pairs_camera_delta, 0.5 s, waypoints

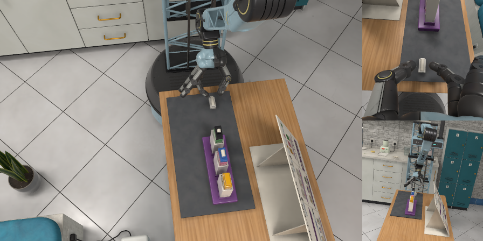R 127 -117 1338, 9 91 40, -99 11 -4, 31, tips 0 -28 176, 30 122 159, 0 26 178, -30 123 159. Camera 1229, -1 -45 -89

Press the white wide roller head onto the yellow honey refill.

position x=+2 y=+22 z=+27 rotation rx=+0.0 ry=-0.2 rz=-0.4 grip=+1 thumb thumb_x=+0 thumb_y=-1 thumb_z=+0 index index_x=+0 index_y=+3 index_z=-3 middle middle_x=+0 middle_y=+1 middle_z=+0 ring ring_x=+0 ring_y=+2 ring_z=-2
